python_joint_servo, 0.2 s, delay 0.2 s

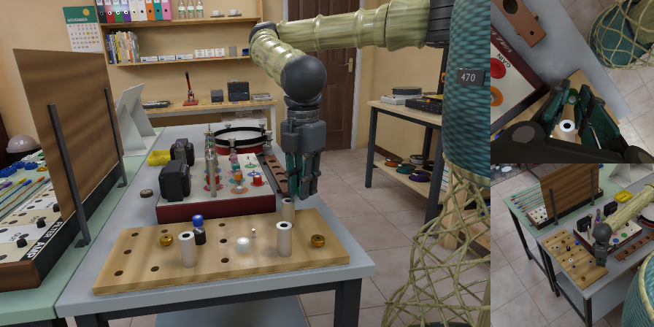R joints 90 41 76 134 -100 -80 56, 490 -67 85, 0 -1 -100, -60 80 0, 19. Torso joints 671. Base. Camera 657 528 361, -7 -94 -33, -99 9 -6
arm.servo_j([1.569, 0.722, 1.319, 2.339, -1.750, -1.396, 0.984])
arm.gripper.move(0.019)
torso.move(0.671)
base.move(0.000, 0.000, 0.000)

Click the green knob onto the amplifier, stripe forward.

arm.servo_j([1.621, 0.912, 1.322, 2.333, -1.693, -1.404, 0.787])
arm.gripper.move(0.011)
torso.move(0.676)
